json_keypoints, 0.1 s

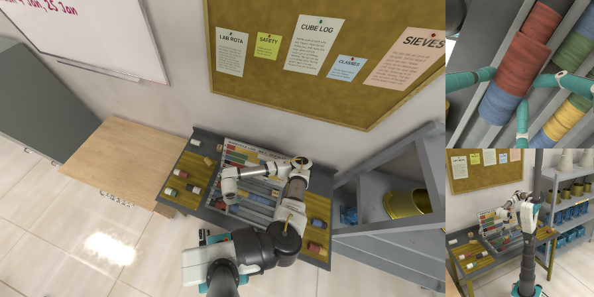R 263 -105 105, -7 -5 -100, 87 -49 -3, 41, tips 0 -37 199, 17 13 197, -17 14 197. Base. Head -10 59. Camera 43 -19 1190, 50 -8 -86, -17 -99 0
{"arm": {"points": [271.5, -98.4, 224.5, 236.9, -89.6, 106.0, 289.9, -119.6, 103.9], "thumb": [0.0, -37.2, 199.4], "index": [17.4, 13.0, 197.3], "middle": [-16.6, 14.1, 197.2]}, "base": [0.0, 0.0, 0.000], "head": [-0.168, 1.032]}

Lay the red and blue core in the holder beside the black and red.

{"arm": {"points": [269.2, -103.7, 220.7, 242.6, -96.5, 101.7, 282.0, -119.1, 100.2], "thumb": [0.0, -14.3, 194.8], "index": [17.2, -1.0, 195.2], "middle": [-14.6, -3.0, 194.1]}, "base": [0.0, 0.1, 0.000]}
